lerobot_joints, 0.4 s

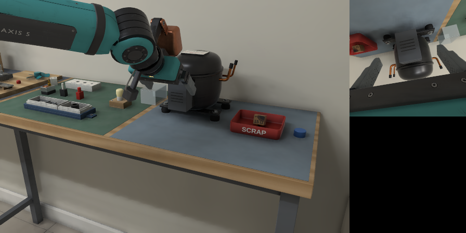R joints 16 -12 116 41 39 -57, 670 -75 125, 73 23 -64, -29 96 0, 110. Camera 119 -593 345, 69 63 -37, 67 -74 0
{"j1.pos": 15.8, "j2.pos": -12.4, "j3.pos": 115.5, "j4.pos": 41.1, "j5.pos": 39.3, "j6.pos": -56.5, "grip.pos": 100}

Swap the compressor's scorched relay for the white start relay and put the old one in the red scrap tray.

{"j1.pos": 17.3, "j2.pos": -14.5, "j3.pos": 115.3, "j4.pos": 40.1, "j5.pos": 42.2, "j6.pos": -55.7, "grip.pos": 100}
